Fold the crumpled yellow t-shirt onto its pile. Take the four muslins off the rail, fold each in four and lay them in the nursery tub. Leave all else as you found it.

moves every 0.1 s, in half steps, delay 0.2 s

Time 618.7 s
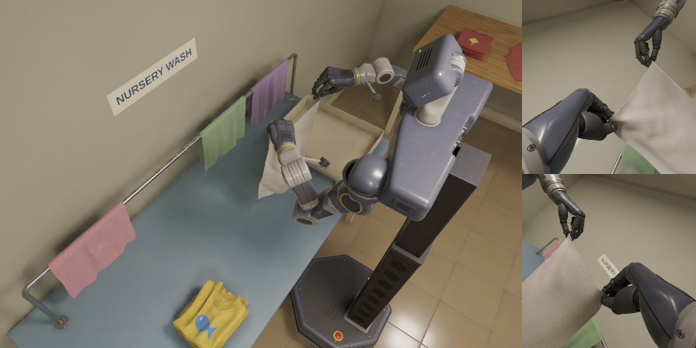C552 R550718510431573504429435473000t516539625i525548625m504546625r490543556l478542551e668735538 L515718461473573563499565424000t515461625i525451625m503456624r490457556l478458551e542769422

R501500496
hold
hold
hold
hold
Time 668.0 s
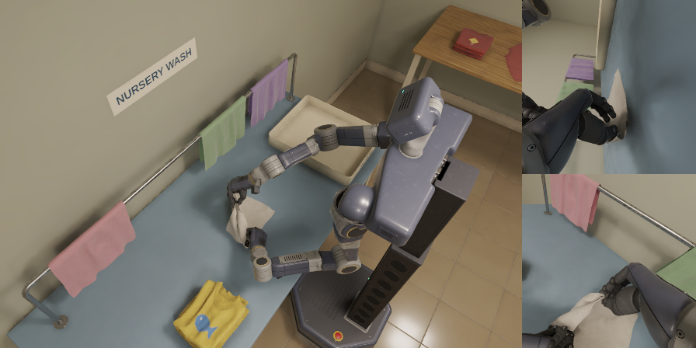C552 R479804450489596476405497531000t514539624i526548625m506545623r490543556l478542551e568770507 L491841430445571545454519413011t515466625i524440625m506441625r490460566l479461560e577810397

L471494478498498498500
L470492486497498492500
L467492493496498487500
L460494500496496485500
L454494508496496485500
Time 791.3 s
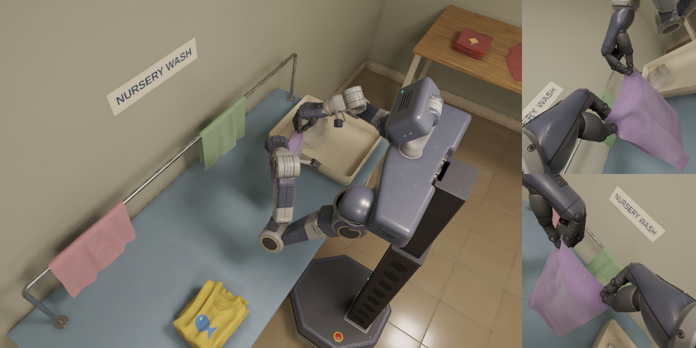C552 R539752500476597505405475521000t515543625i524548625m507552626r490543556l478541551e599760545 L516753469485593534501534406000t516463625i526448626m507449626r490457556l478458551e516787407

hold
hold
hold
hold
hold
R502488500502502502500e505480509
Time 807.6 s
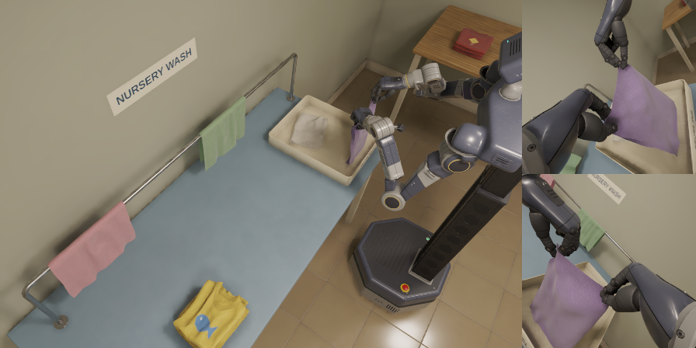C552 R628768563469595506407469520000t515543625i524548625m507553627r490543556l478541551e703778601 L605776532484593532502533406000t516463625i527448626m507449626r490457556l478458551e634802461

hold
L500500498
hold
hold
hold
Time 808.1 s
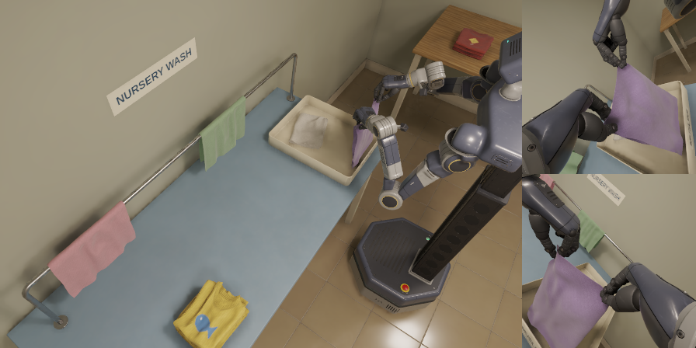C552 R629766561470595506407469521000t515543625i524548625m507553627r490543556l478541551e702777601 L606774531485594532501532405000t516463625i526448626m507449626r490457556l478458551e633802461

hold
hold
hold
hold
hold
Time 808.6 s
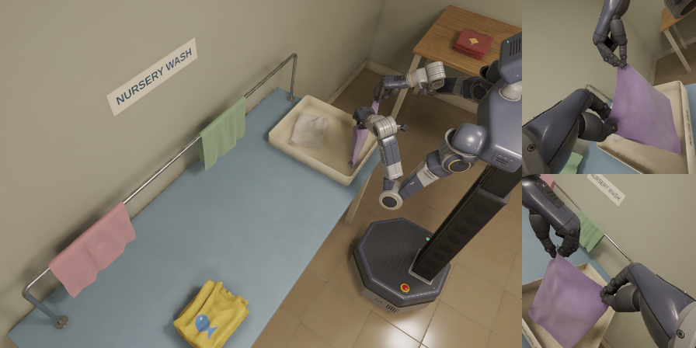C552 R629766561470595506407469520000t515543625i524548625m507553627r490543556l478541551e702777601 L606774530485594532501532405000t516463625i526448626m507449626r490457556l478458551e633802461

hold
hold
hold
hold
hold
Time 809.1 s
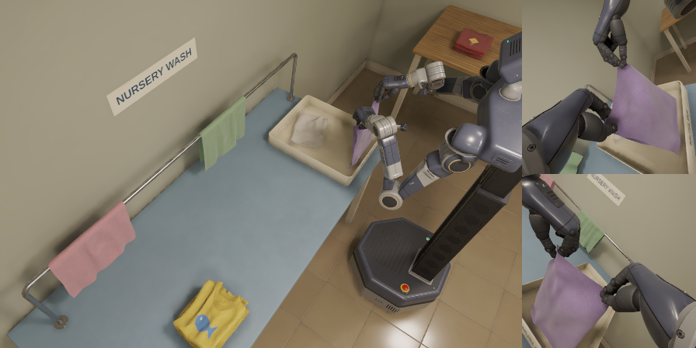C552 R629766561470595506407469520000t515543625i524548625m507553627r490543556l478541551e702777601 L606774530485594532501532405000t516463625i526448626m507449626r490457556l478458551e633802461

hold
hold
hold
hold
hold
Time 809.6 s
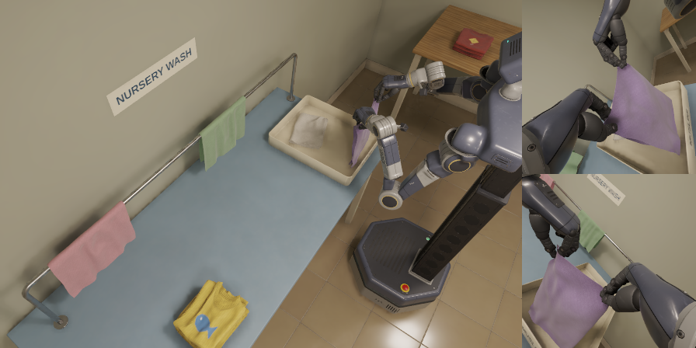C552 R629766561470595506407469520000t515543625i524548625m507553627r490543556l478541551e702777601 L606774530485594532501532405000t516463625i526448626m507449626r490457556l478458551e633802461

hold
hold
hold
hold
hold
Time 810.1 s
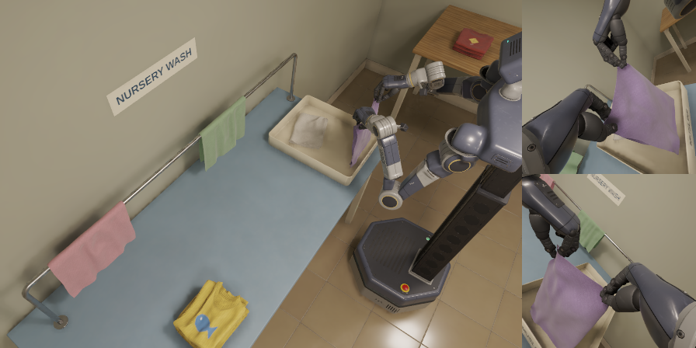C552 R629766561470595506407469520000t515543625i524548625m507553627r490543556l478541551e702777601 L606774530485594532501532405000t516463625i526448626m507449626r490457556l478458551e633802461

hold
hold
hold
hold
hold
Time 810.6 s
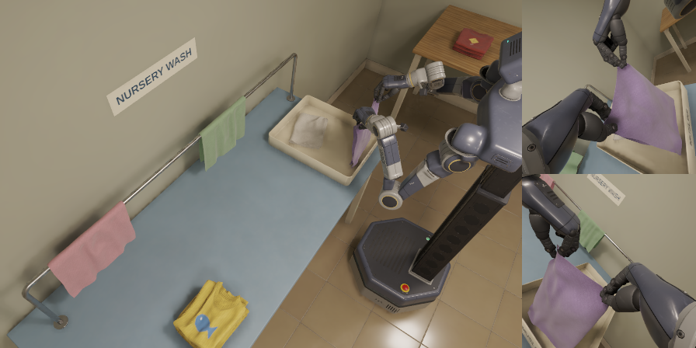C552 R629766561470595506407469520000t515543625i524548625m507553627r490543556l478541551e702777601 L606774530485594532501532405000t516463625i526448626m507449626r490457556l478458551e633802461

hold
hold
hold
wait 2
R510480501500500498500 L508480497502502500500
R518462504 L516460498504502501500
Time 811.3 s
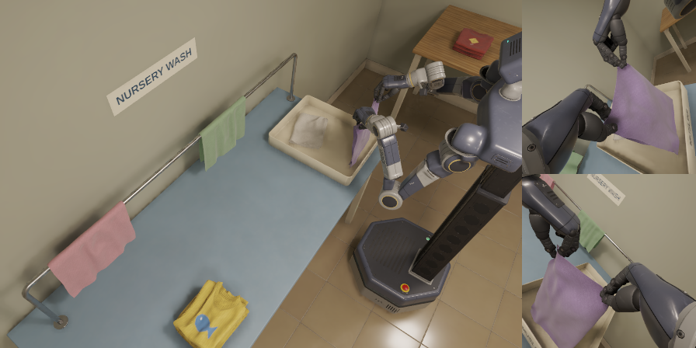C552 R629766561470595506407469520000t515543625i524548625m507553627r490543556l478541551e702777601 L606774530485594532501532405000t516463625i526448626m507449626r490457556l478458551e633802461

R522458503501500496500 L521458497504502501500
R524466501e487452520 L525466495504502501500
R526474500501500496500e504448531 L529474494506502501500
R530484500501500494500e514452530 L531482492506502501500
R535490497e518458527 L536490489504502501500
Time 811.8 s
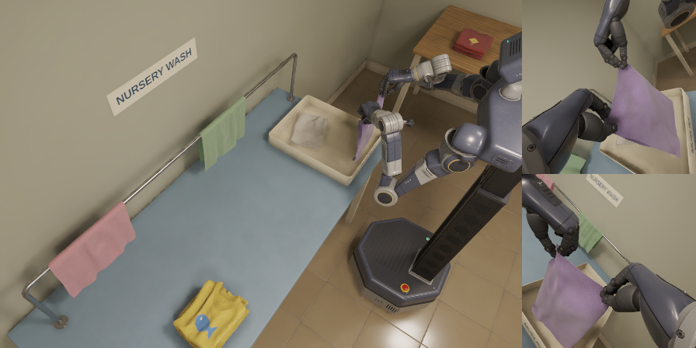C552 R633757561471596506407471521000t515543625i524548625m507553627r490543556l478541551e698767606 L611765531485592535501536407000t516463625i527448626m507449626r490457556l478458551e627798464

R539492493501500496500e522460527 L540494487502504500500
R544494492501500494500e523456525 L542494486502504500500
R544498490e525460524 L545496484504504501500
R542502492501500496500e531466522 L545502484
R539508493e536470519 L542508486
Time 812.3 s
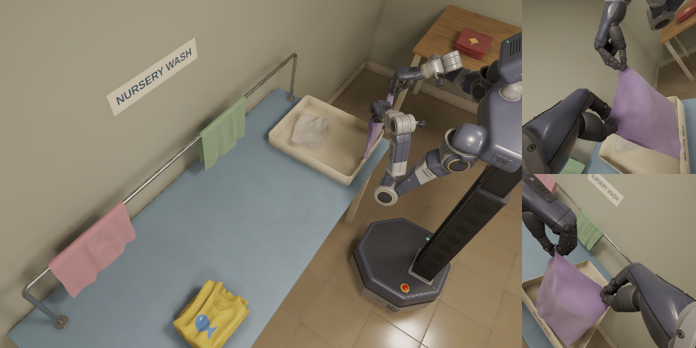C552 R643754560474597506406474521000t515543625i524548625m507553627r490543556l478541551e703755612 L621763528484591539500539408000t516463625i527447626m507449626r490457556l478458551e629800464

R537516495e544478518 L538516489
R531526496e548484515 L534526491
R518532500e549492511 L519532493498502500500
R506536503e542508506 L505536497494500499500
R497540506 L494540501492498499500
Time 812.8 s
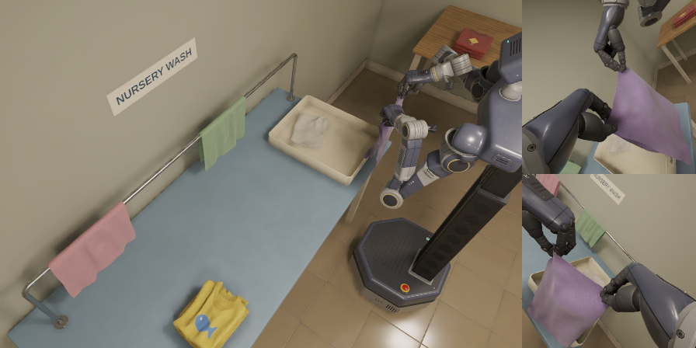C552 R652759558475597505406474521000t515543625i524548625m507553627r490543556l478541551e714750616 L631767526485591540499540408000t516463625i527447626m507449626r490457556l478458551e639805462

R493542507500500498500 L492542503492498499500
R495528505 L494528501
R500510502500500498500
hold
hold
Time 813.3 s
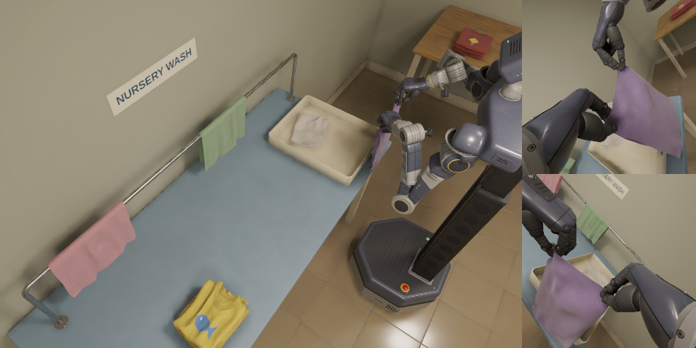C552 R651767559476597505405475521000t515543625i524548625m507553627r490543556l478541551e720756616 L630776527485593535502535406000t516463625i527447626m507449626r490457556l478458551e648808459

hold
hold
hold
hold
hold
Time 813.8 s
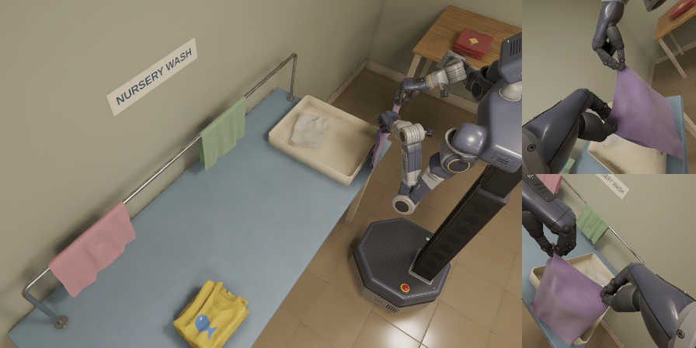C552 R651767559476597505405475521000t515543625i524548625m507553627r490543556l478541551e720756616 L630776527485593535502535406000t516463625i527447626m507449626r490457556l478458551e648808459

hold
hold
hold
hold
hold
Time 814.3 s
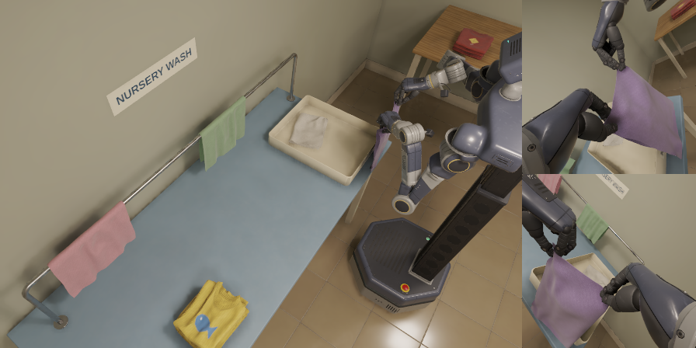C552 R651767559476597505405475521000t515543625i524548625m507553627r490543556l478541551e720756616 L630775527485593535502535406000t516463625i527447626m507449626r490457556l478458551e648808459

hold
hold
hold
hold
hold
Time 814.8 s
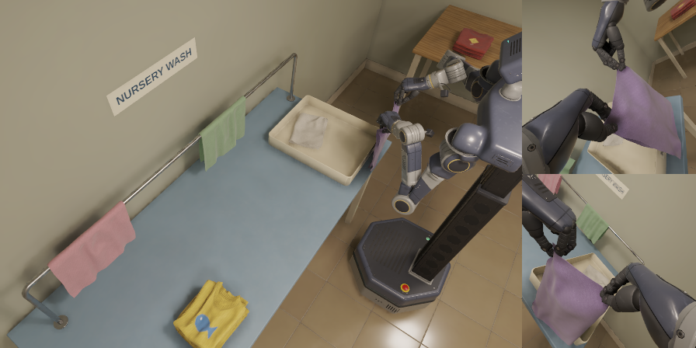C552 R651767559476597505405475521000t515543625i524548625m507553627r490543556l478541551e720756616 L630775527485593535502535406000t516463625i527447626m507449626r490457556l478458551e648808459

hold
hold
hold
hold
hold
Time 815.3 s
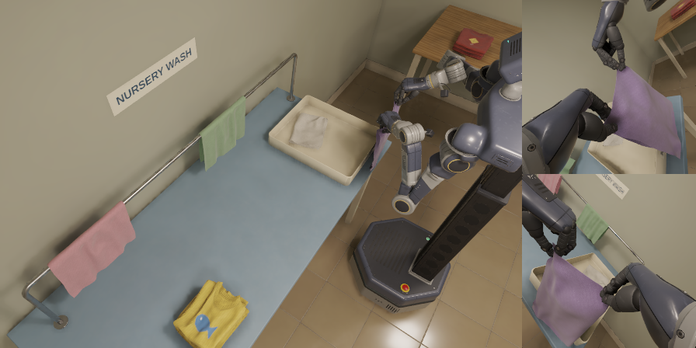C552 R651767559476597505405475521000t515543625i524548625m507553627r490543556l478541551e720756616 L630775527485593535502535406000t516463625i527447626m507449626r490457556l478458551e648808459

hold
R488506511 L485506506
R473512520 L469510518498500502500
R468516526 L465514521
R468518526 L465514521498498500500
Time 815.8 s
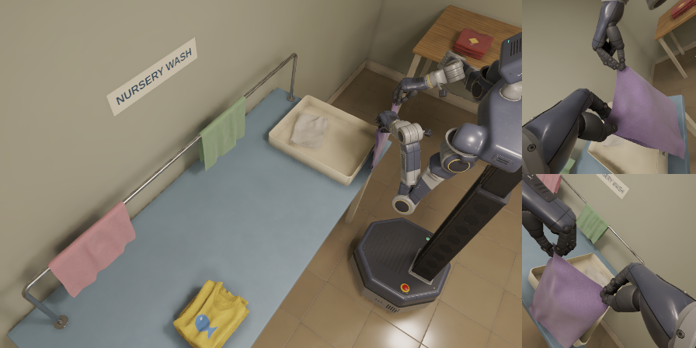C552 R648768561476597505405475521000t515543625i524548625m507553627r490543556l478541551e721758615 L627777529484593534502535406000t516463625i527447626m507449626r490457556l478458551e647807460

R468518524 L467516520498498500500
R471518522500500498500e508504499 L469516518498500500500
R471518522 L469518518496500499500
R468520524 L469518518496498499500
R468524524500500498500 L469520518
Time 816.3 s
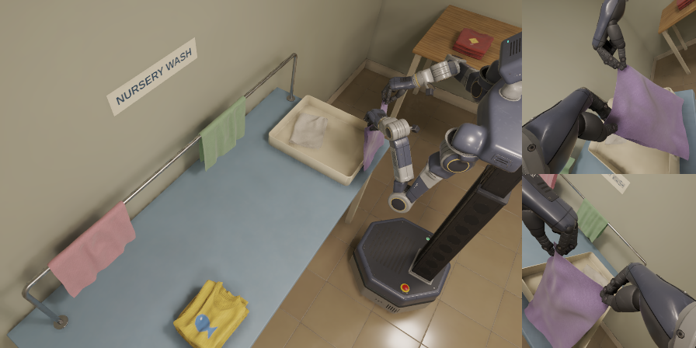C552 R639773567477597505405476521000t515543625i524548625m507553627r490543556l478541551e723761614 L618781535485594531504532405000t516463625i527447626m507449626r490457556l478458551e644806461

R470524524 L469520518498500498500
R471524522500500498500 L469522518498498498500
R471524522502502498500 L472522516498498500500
R471524522502502498500e492500499 L472522516498498502500
R471526522500502498500e494500499 L472522516498498502500
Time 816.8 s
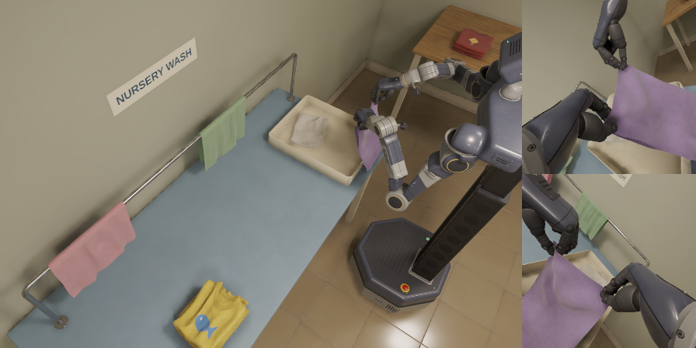C552 R630779573478597505405477521000t515543625i524548625m507553627r490543556l478541551e722764613 L609786541486595529507530405000t516463625i527447626m507449626r490457556l478458551e642806462

R471526522500502498500 L472524516498498500500
R471526522 L472524516498498500500
R471526522500500498500 L472522516498498500500
R473526522 L472522516
R473528522 L472524514498500500500
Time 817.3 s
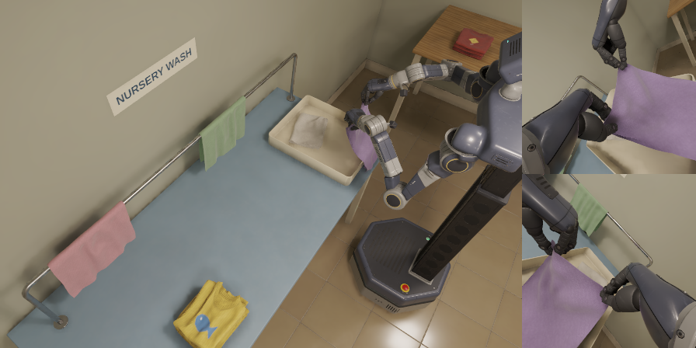C552 R621786579480598504405479522000t515543625i524548625m507553627r490543556l478541551e720765612 L602792547485595526510527404000t516463625i527447626m507449626r490457556l478458551e639805464

R473528522500500498500 L472524514
R471526522 L472524516500500500500
R471526522e486498498 L472526516500498500500
R473528522502502498500e484498498 L474526515
R475526521e486500498 L476524513498500500500
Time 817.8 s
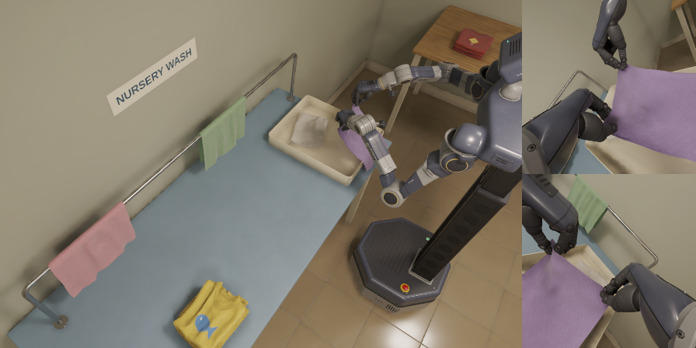C552 R613793585481598504405480522000t515543625i524548625m507553627r490543556l478541551e717767611 L594799552486596525511526404000t516463625i527447626m507449626r490457556l478458551e637804465

R486516514 L485514506
L494504499
R502502502 L501502496502500500500
hold
hold
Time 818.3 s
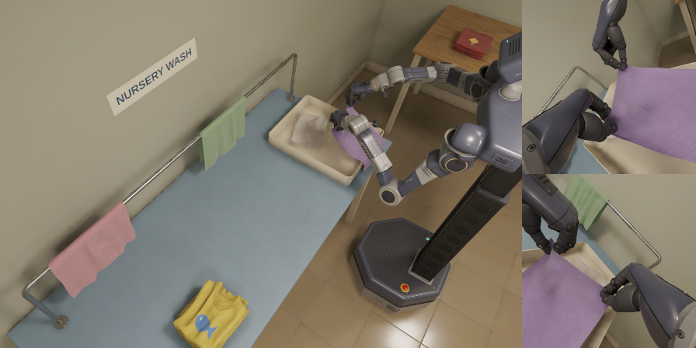C552 R609796587481598504405481523000t515543625i524548625m507553627r490543556l478541551e715767611 L590802554486596524512526404000t516463625i527447626m507449626r490457556l478458551e636803466

hold
L499502496
hold
hold
hold
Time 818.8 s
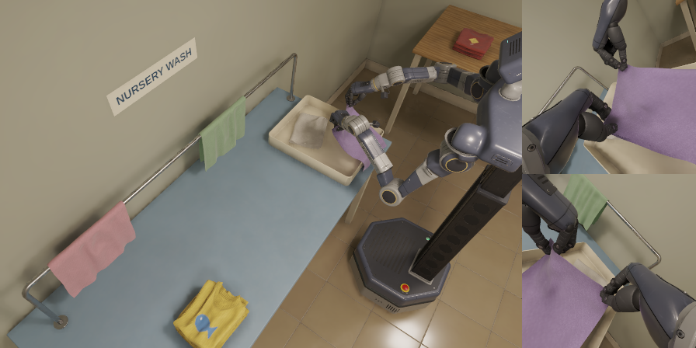C552 R609796587481598504405481523000t515543625i524548625m507553627r490543556l478541551e715767611 L590802554486596524512526404000t516463625i527447626m507449626r490457556l478458551e636803466

R497514508500498500500 L494512499
R488528512 L487526504
R486534514 L483530508500500500500
R486534514502500500500 L483530508
R484532516 L483528508500500500500
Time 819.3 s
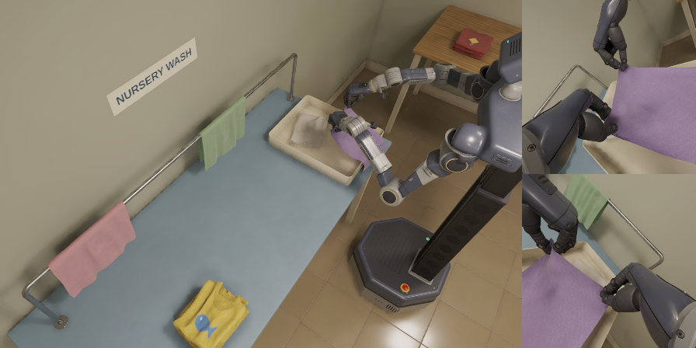C552 R606801589481598504404480522000t515543625i524548625m507553627r490543556l478541551e714769610 L588806556486596524512526404000t516463625i527447626m507449626r490457556l478458551e636803466

R484530516502498500500 L483526508
R484530516 L483524508500500500500
R484528516 L483524508
R483528518502500502500 L483526510
R481528518e490500497 L481526509
